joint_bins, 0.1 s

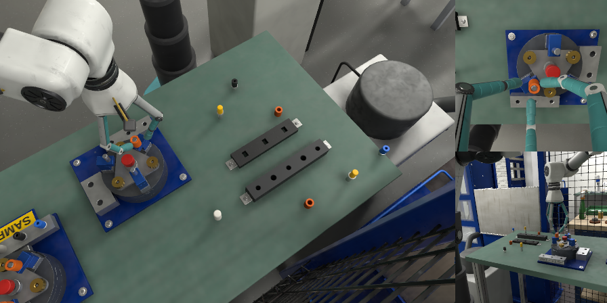R joints 62 103 -82 123 -96 71 -13, 271 -437 140, 0 0 -100, -83 -56 0, 32, tips 0 -22 200, 19 11 199, -19 11 200. Torso joints 485. Base. Camera 593 -598 742, -21 35 -91, 86 51 -1

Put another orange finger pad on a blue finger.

129 116 132 128 126 134 139 48 128 128 128 128 128 128 128 128 128 128 128 128 128
